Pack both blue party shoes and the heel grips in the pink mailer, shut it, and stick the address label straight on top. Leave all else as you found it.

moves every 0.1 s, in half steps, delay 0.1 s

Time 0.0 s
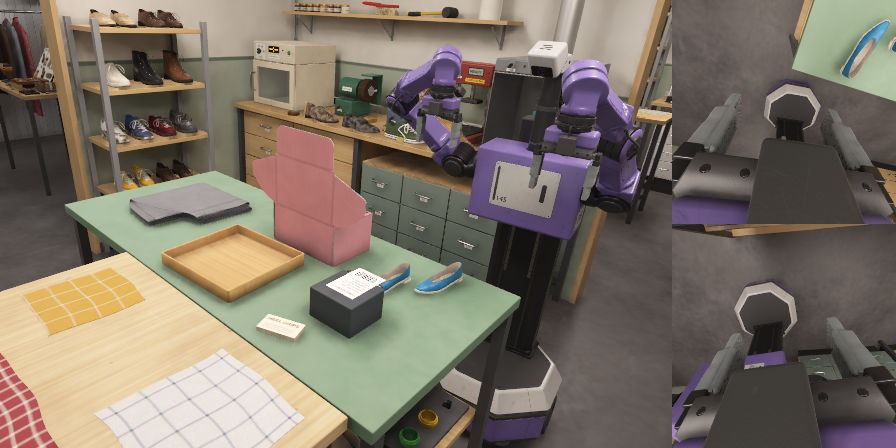C523 R576580587501600500419501559094e560560661 L621578487500600500420500560094e676560539

hold
B501500497
B502500489
B504500478
R498500501 L498500501 B506500466
B508500455
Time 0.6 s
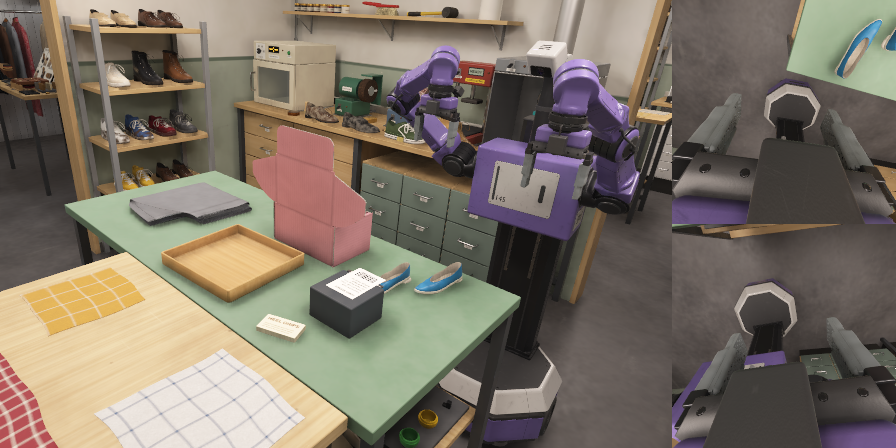C523 R574579590500600500422500562094e560560664 L615578488500600500422500563094e673560538

L496500501 B510499445
B511499437
R499500502 L498500501 B513499431
L498500501 B514499425
B515499420
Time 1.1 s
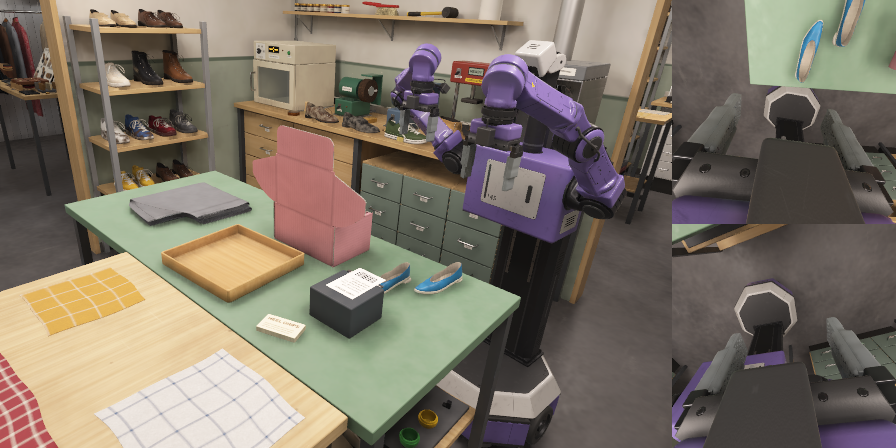C523 R564580608501600500437501578094e566560682 L582578500500600500437500578094e651560536

R499500502 B515499417
B515499416
B515499417
L501498502 B514499419
B514499423
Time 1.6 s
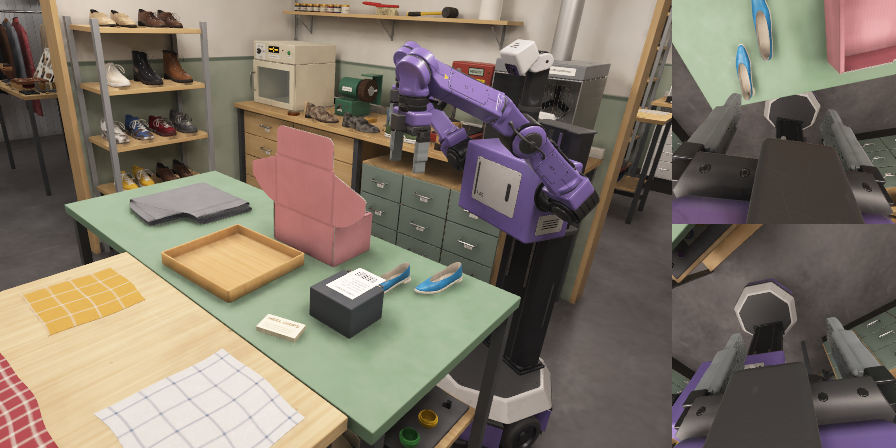C523 R557580636501600499462501593094e580560706 L542578527500600500463500593094e619561541

B513499428
B512499435
L501500498 B510499443
B509499453
B507499463
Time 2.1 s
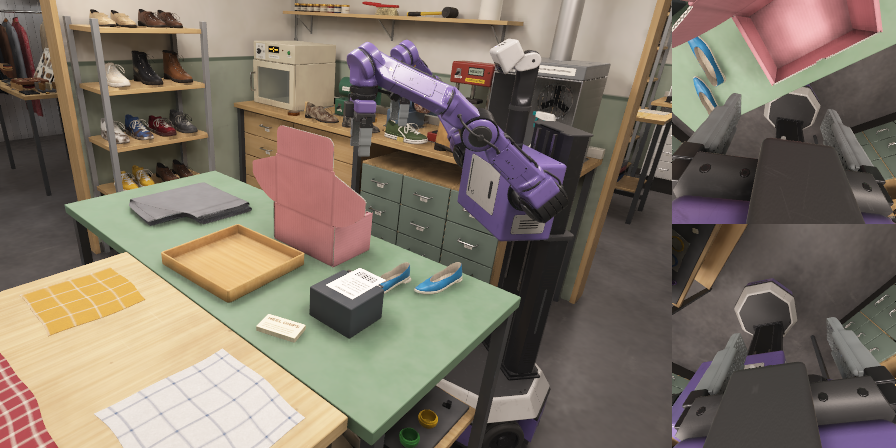C523 R557580659500600499485501599094e598560721 L518578557500600500486500599094e594561553

L501500496 B505499474
L501500496 B503500485
R501500496 L503500495
hold
hold
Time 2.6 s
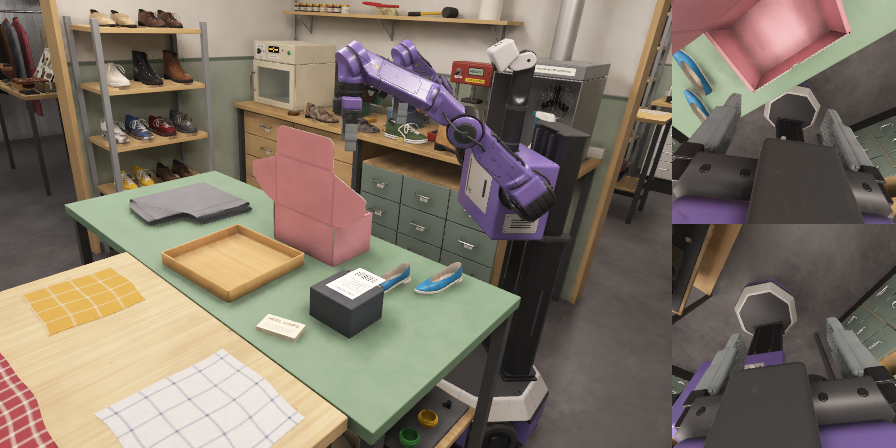C523 R558580665500600499492501600094e604560726 L512578565500600500492500600094e587560558

hold
hold
hold
R500494500 L500494500e500494500
R500484500e500484500 L500484500e500484500
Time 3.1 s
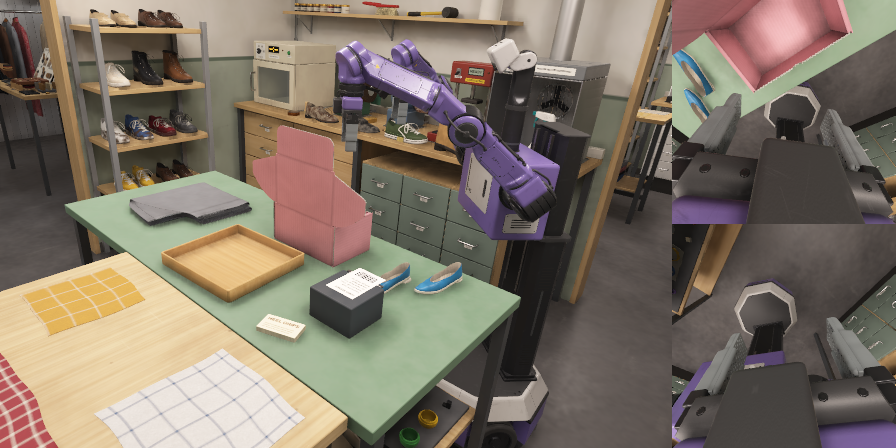C523 R558580665500600499492501600094e604560726 L512578565500600500492500600094e587560557

R500470500e500470500 L500470500e500470500
R500456500e500456500 L500456500e498458499
R502442501e503444497 L500440500e493456502
R502430501e503436495 L500430500e486460505
R502430499e503434495 L500430500e486458507
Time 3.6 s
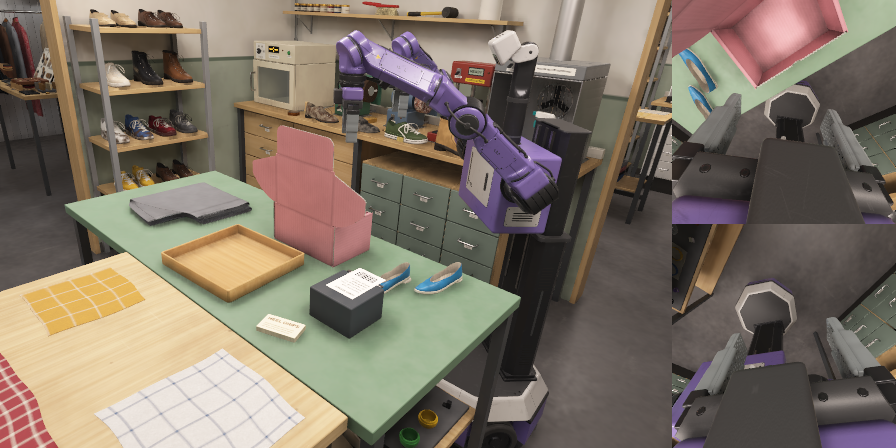C523 R558572665500600499492501600094e604554725 L512571565500600500492500600094e587554557

R500434500e501436496 L500434500e490454506
R500438500e501440498 L500438500e495448503
R500440500e500440500 L500440500e496446501
R500440500e500440500 L500440500e498444499
R500442500e500442500 L501442498e502438499
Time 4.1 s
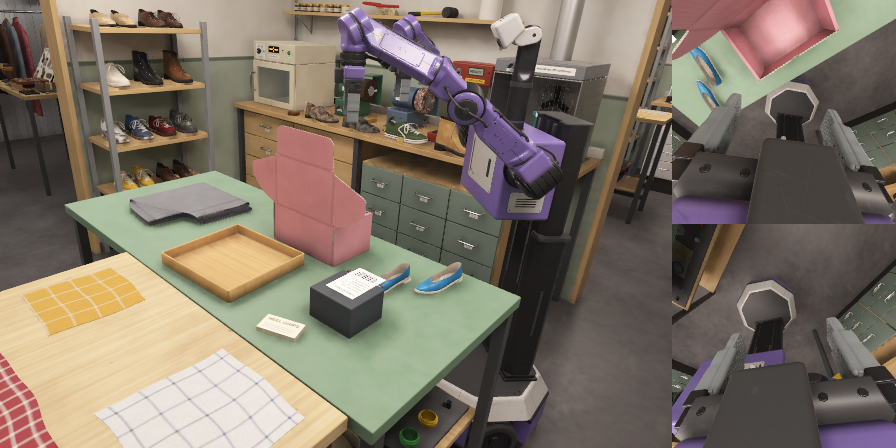C523 R559560664500600499492501600094e604542725 L512558565500600500492500600094e585545558

R500442500e500442500 L501442498e502438499
R500442500e500442500 L500442500e502438501
R500440500e500440500 L500440500e498442501
R500442500e500442500 L500442500e500440500
R500442500e500442500 L500442500e500442500
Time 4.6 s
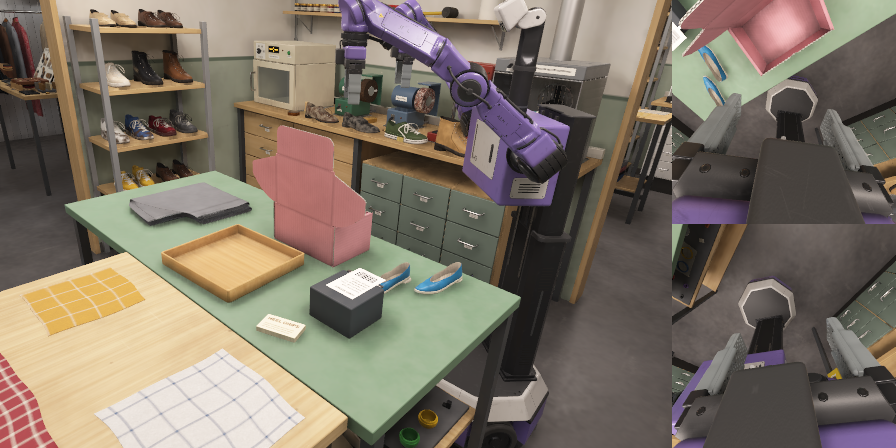C523 R558548665500600499492501600094e604531725 L512547565500600500492500600094e585534558

R501442498e500444500 L500442500e500442500
R501442498e500444500 L500442500e500442500
R500446500e498444501 L500446500e504436499
R500454500e497450505 L500454500e514426493
R500466500e496462507 L500466500e516434494
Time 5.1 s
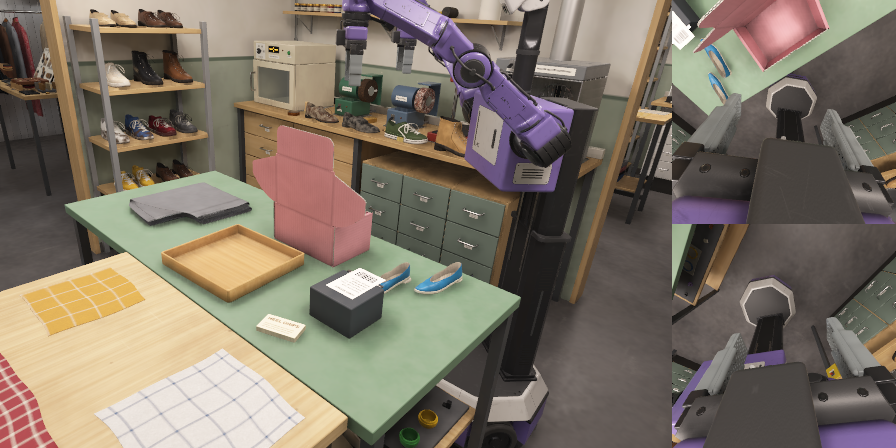C523 R558537664500600499492501600094e604519725 L512536565500600500492500600094e586522558

hold
L500490500
hold
R500498500
hold
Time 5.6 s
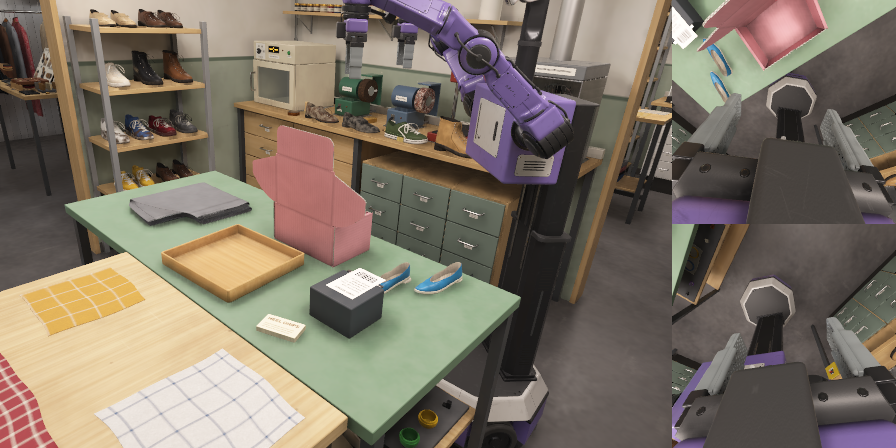C523 R558534664500600499492501600094e604515726 L512533565500600500492500600094e587514557

hold
L516518488500496500500
L530538475500494500500
L541556461500490500497
L555570450500488500500
L565584443500486500500
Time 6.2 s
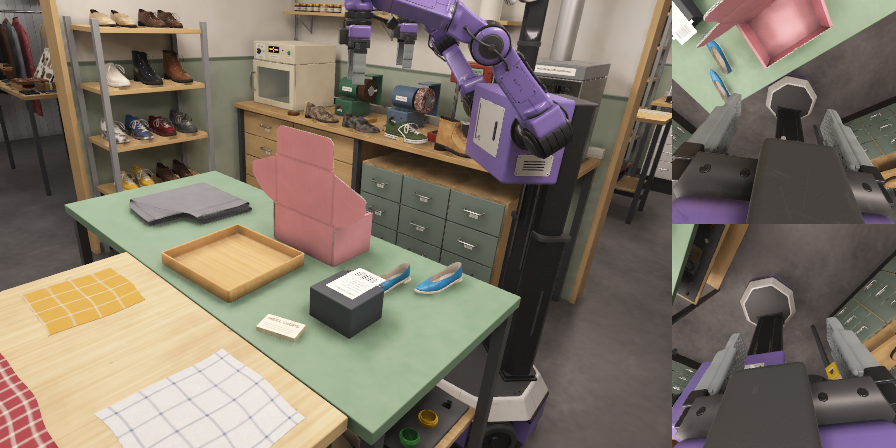C523 R558534665500600499492501600094e604515726 L515537562500600500489500599091e595507555

L570596438500484500500
L575602435500484500497
L575604435500484500500
L578604434500482500500
L578604434500482500500
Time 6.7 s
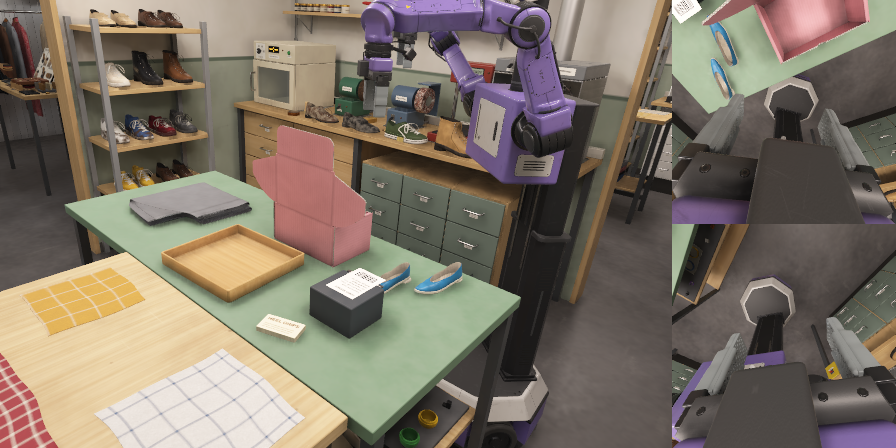C523 R558534664500600499492501600094e604515726 L528555550500600500479500598088e612497547

L578604434500482500497
L577606436501484498500e540486498
L577606438501484498500e519486561
L575604435500482500500e507488574
L573600435498480501497e502494554
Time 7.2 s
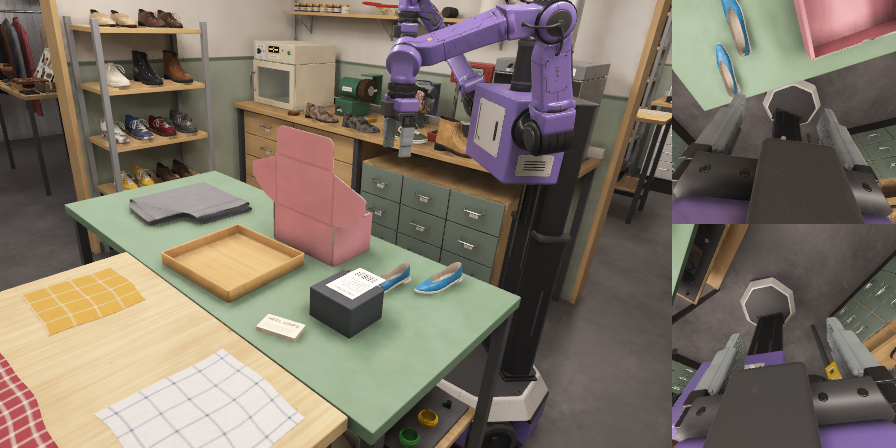C523 R559534664500600499492501600094e604514726 L542576537500600501468500595085e621494545

L574600433498480501500e500498515
L576602431498482499500
L577604429500482500500
L576604431500484500500
L575604435500482500500
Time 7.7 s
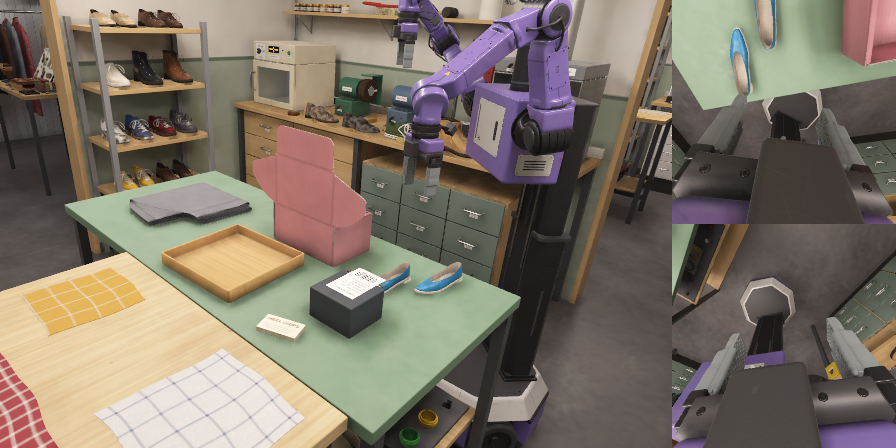C523 R559534664500600499492501600094e604514726 L556596524500600500456500590082e621493549

L575604437498482499496
L575604435498482499500
L573600435498484499500
L559578450498488499500
L537548469
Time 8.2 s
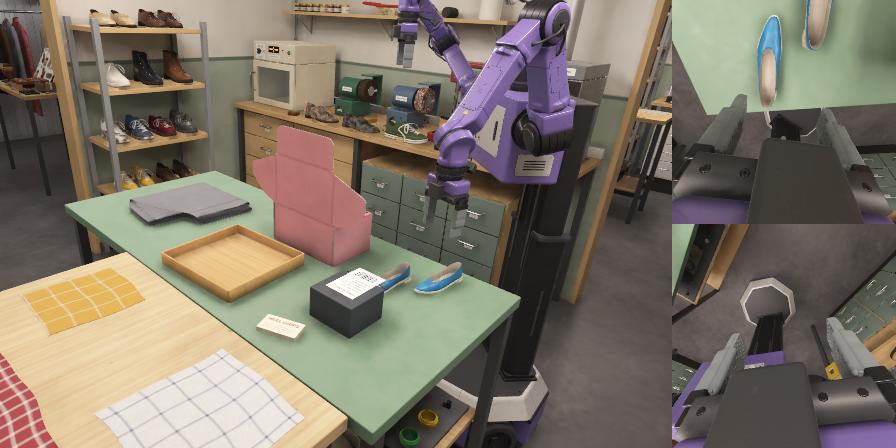C523 R558534665500600499492501600094e604514726 L571616512500600500446500584082e617497539

L516520488498496499500
hold
hold
hold
hold
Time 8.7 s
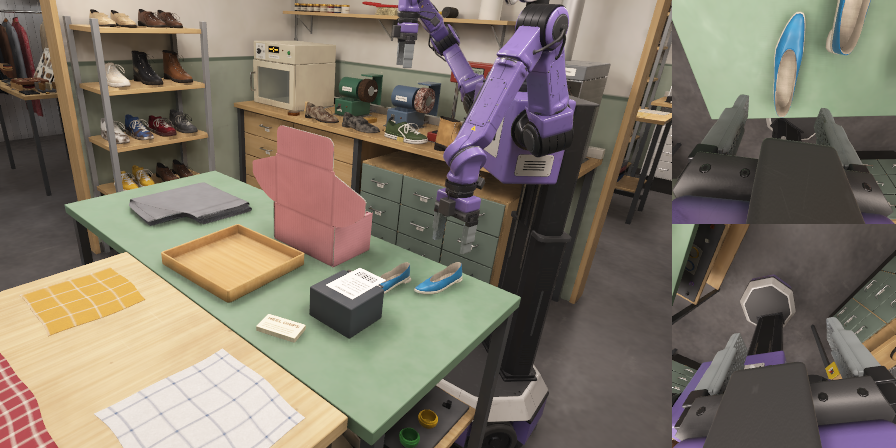C523 R559534665500600499492501600094e604514726 L575622508500600500443500582078e615498536

hold
hold
hold
L495536497
L491572494502502501500
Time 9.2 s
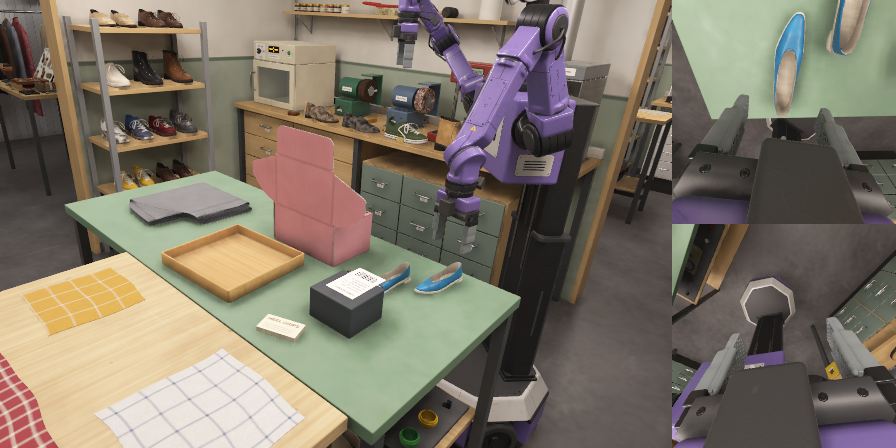C523 R559534664500600499492501600094e604514726 L575622508500600500443500582078e615498536

L489600493
L490606491
L493600494500502500500
L496588499
L500564500
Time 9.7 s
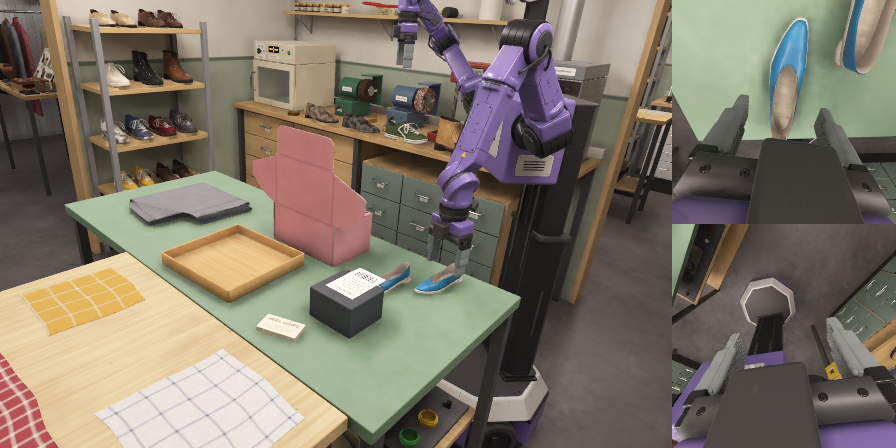C523 R558534664500600499492501600094e604514726 L573638507501600501444500583078e604508527

L501540502
L500520500
L500508500499500502500
hold
L500500500500500500460
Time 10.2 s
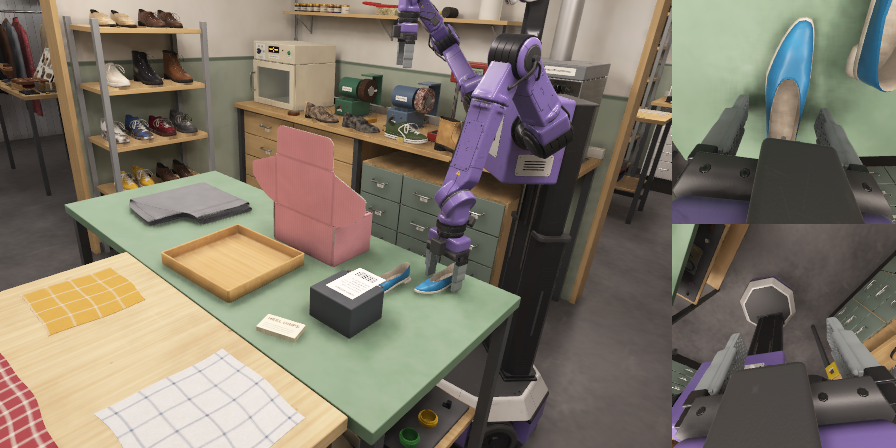C523 R558534664500600499492501600094e604514726 L573647507500600500444500583078e598514524

L500500500500500500460
L500500500500500500460
L500500500500500500460
L500494500
L500466500
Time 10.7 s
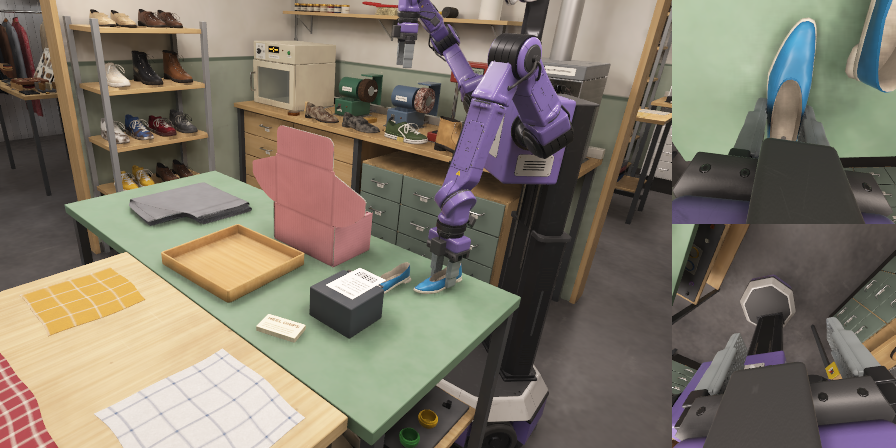C523 R559534664500600499492501600094e604514726 L573647507500600500444500583038e598514524

L500434500
L500404500
L502396501
L502420501
L502454501
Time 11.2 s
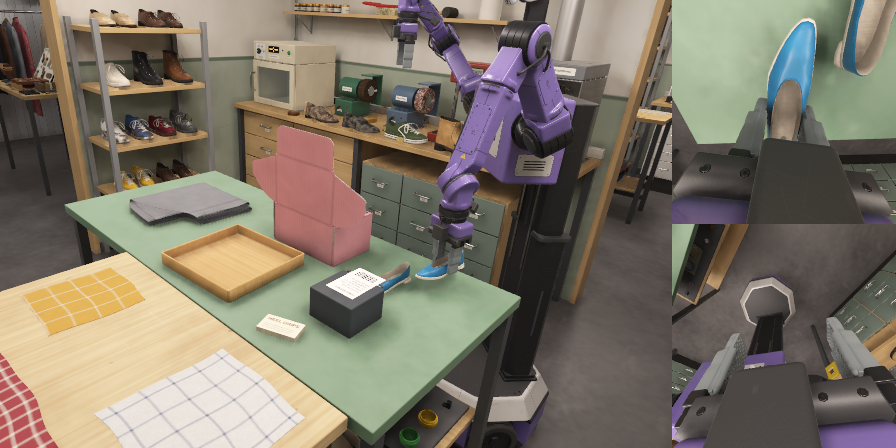C523 R558534664500600499492501600094e604514726 L573635507500600500445500583038e605506529

hold
hold
hold
hold
L474484520498516501500
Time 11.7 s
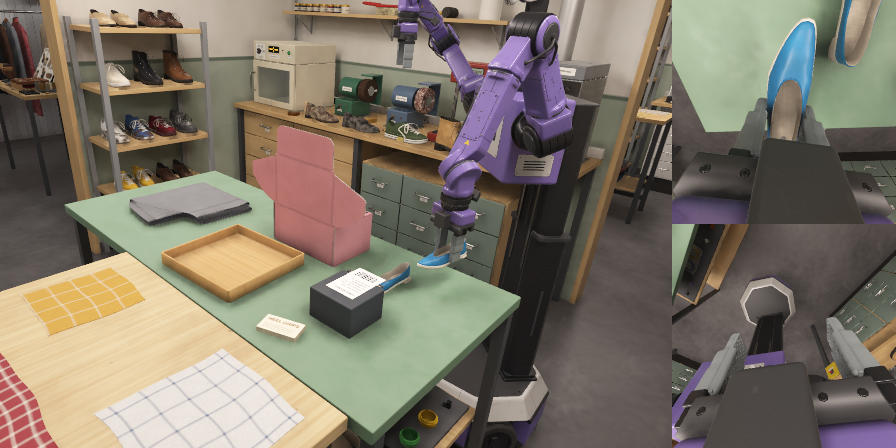C523 R558534664500600500492501600094e604514726 L573630507500600500444500583038e609503531

L446470539496530501500
L420456557496542501500
L412452566496548501500
L407450568496550501500
L410450567496550501500
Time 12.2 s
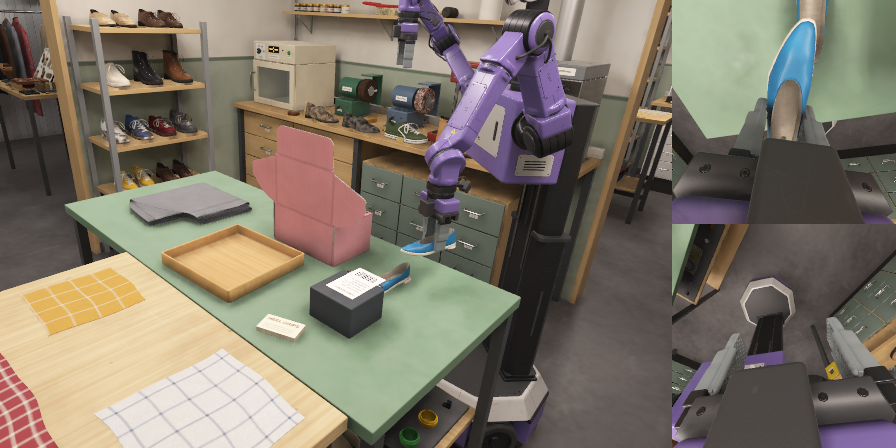C523 R558534664500600500492501600094e604514726 L564624513500600498460502592038e608501537

L408452566496550501500
L408454566496550501500
L404460563494550500500
L402464563494550500500
L399474560493550502500
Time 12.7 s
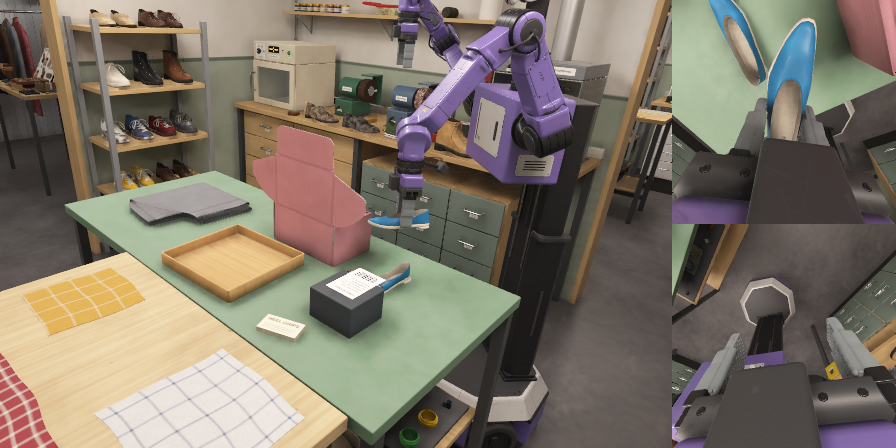C523 R559534664500600500492500600094e604514726 L546615526498600495493505600038e605501544

L396482557495550503500
L392490554495550503500
L389494553496550501500
L387498553496550501500
L387498553496550501500
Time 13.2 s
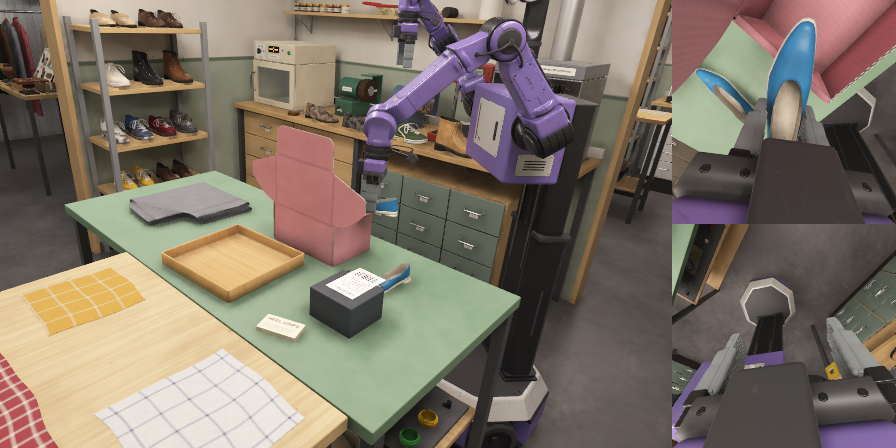C523 R559534664500600499492501600094e604514726 L526612538496600492527509596038e596507547

L387500553495550503500
L389500553495550503500
L393508550495546503500
L402520542495542503500
L425556525497530503500
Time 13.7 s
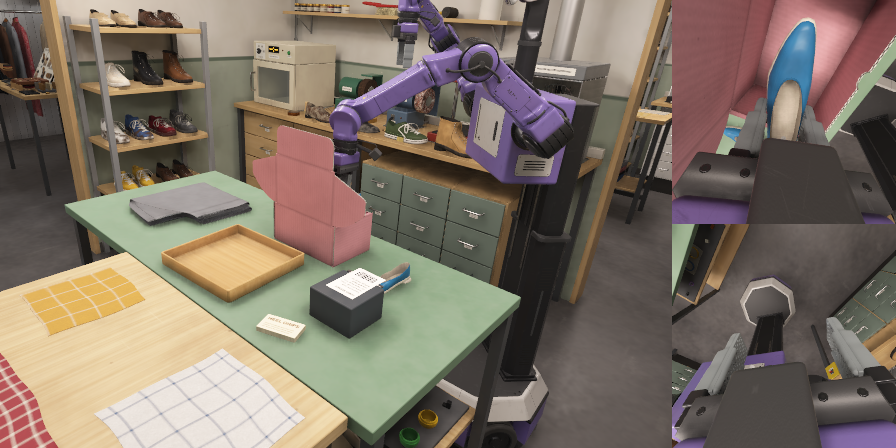C523 R558534664500600499492501600094e604514726 L504612548493599490557512582038e583520550

L450592509498518501500
L472620497
L484630490499504502500
L489622489
L492608490
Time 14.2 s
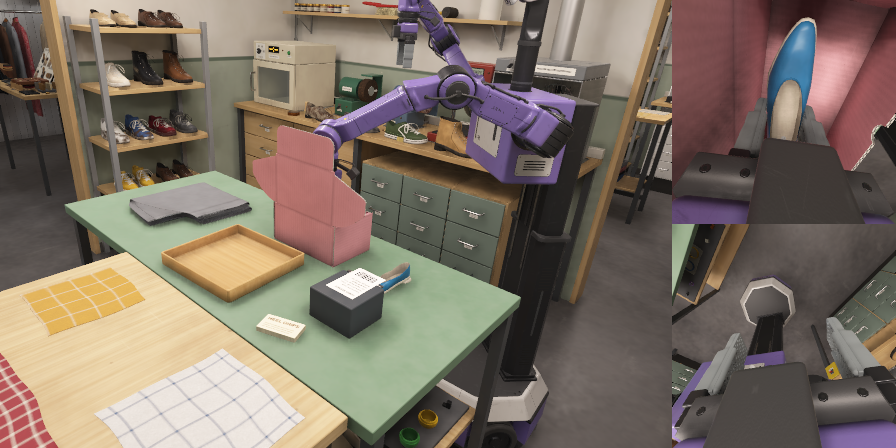C523 R558534664500600499492501600094e604514726 L494628551491599490567513573038e574537551

L494586490
L496566493
L497542495
hold
hold
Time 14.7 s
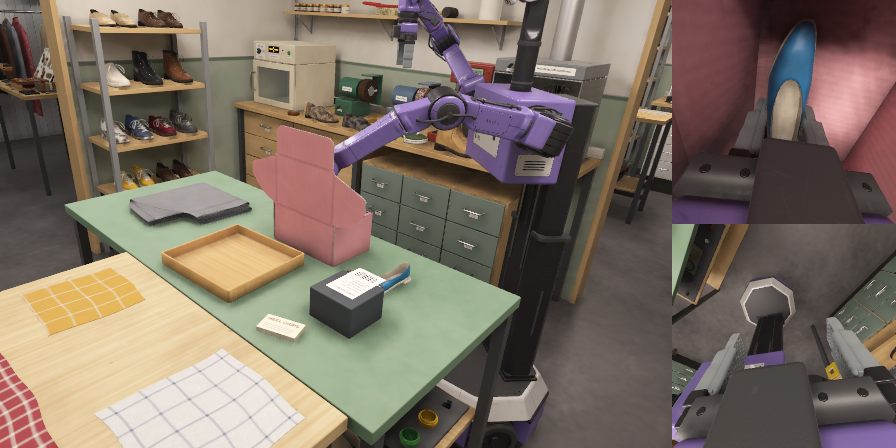C523 R558534664500600499492501600094e604514726 L492645549491599490567514573038e570548551

hold
hold
hold
L501502498500500500513
hold
